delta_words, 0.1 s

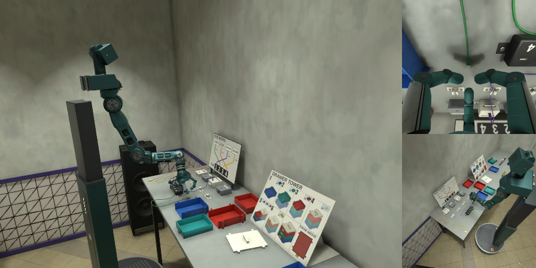R -128 777 1683, 25 96 11, 11 -14 98, 24, tips 0 -20 137, 18 10 136, -18 10 136. Base. Camera 825, -1 23 97, 100 6 0

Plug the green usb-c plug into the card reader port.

R down 8 ccw 1 open 1t500500500i500500500m500500500 B500500500
